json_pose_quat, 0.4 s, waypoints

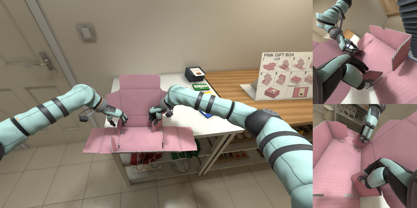R 517 -68 913, -22 1 -98, 58 81 -12, 0, tips 18 38 101, 17 47 104, 2 42 102. L 522 108 927, 0 0 -100, 2 100 0, 28, tips 13 -19 104, 18 -60 106, 4 -60 105. Base. Head -8 38. Camera 123 -12 1411, 73 -11 -68, -14 -99 1
{"right": {"position": [0.517, -0.068, 0.913], "rotation": [0.106, -0.309, -0.945, 0.029], "gripper": 0.000, "thumb": [0.018, 0.038, 0.101], "index": [0.017, 0.047, 0.104], "middle": [0.002, 0.042, 0.102]}, "left": {"position": [0.522, 0.108, 0.927], "rotation": [0.001, 0.010, 1.000, 0.001], "gripper": 0.028, "thumb": [0.013, -0.019, 0.104], "index": [0.018, -0.060, 0.106], "middle": [0.004, -0.060, 0.105]}, "base": [0.000, 0.000, 0.000], "head": [-0.140, 0.657]}

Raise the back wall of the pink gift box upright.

{"right": {"position": [0.516, -0.070, 0.901], "rotation": [0.112, -0.312, -0.943, 0.037], "thumb": [0.019, 0.065, 0.083], "index": [0.016, 0.025, 0.092], "middle": [0.004, 0.037, 0.099]}, "left": {"position": [0.524, 0.108, 0.926], "rotation": [0.000, 0.010, 1.000, 0.001], "gripper": 0.013, "thumb": [0.013, -0.027, 0.104], "index": [0.018, -0.049, 0.106], "middle": [0.004, -0.052, 0.105]}}
